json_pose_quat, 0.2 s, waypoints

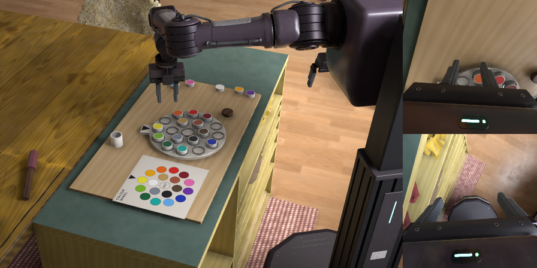R 376 -25 87, 27 1 -96, 1 -100 -1, 110. L 398 514 67, 0 0 -100, -7 -100 0, 42. Base. Camera -1139 719 1100, 78 -16 -61, -19 -98 2
{"right": {"position": [0.376, -0.025, 0.087], "rotation": [0.005, -0.990, -0.002, -0.138], "gripper": 0.110}, "left": {"position": [0.398, 0.514, 0.067], "rotation": [0.002, 0.999, -0.034, -0.001], "gripper": 0.042}, "base": [0.000, 0.000, 0.000]}

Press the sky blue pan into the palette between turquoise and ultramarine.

{"right": {"position": [0.375, -0.024, 0.087], "rotation": [0.003, -0.991, -0.003, -0.131]}, "left": {"position": [0.486, 0.486, 0.058], "rotation": [0.000, 0.999, -0.035, -0.001]}, "base": [0.000, 0.000, -0.001]}
